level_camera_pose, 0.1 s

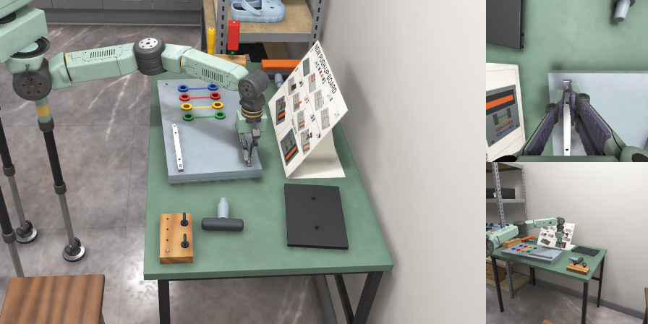R 87 1112 1377, 1 100 0, -98 1 -17, 8. Base. Camera 1197, 4 64 77, 100 -6 0
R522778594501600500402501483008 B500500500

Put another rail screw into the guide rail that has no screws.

R522781594501600500402501483006
